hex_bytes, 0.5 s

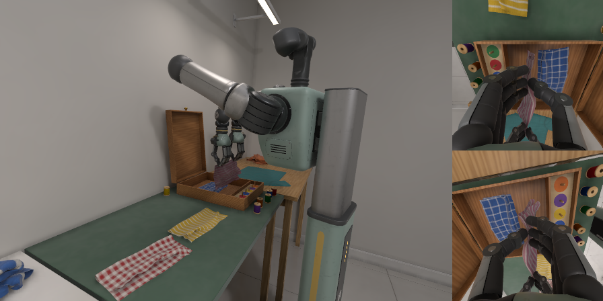R 61 238 1211, -1 100 0, 86 0 -51, 0, tips 0 -9 144, 23 7 147, 0 8 146, -23 8 146. L -15 239 1071, 1 100 0, -86 1 51, 0, tips 0 9 144, 23 -7 146, 0 -8 145, -23 -5 147. Base. Camera 437, 1 16 99, 100 -5 0

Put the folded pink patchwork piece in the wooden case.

8AE95A9237F67EF735FFF8008008008008008008008008008008008007526389267F07EF723FFF800800800800800800800800800800800800800800800
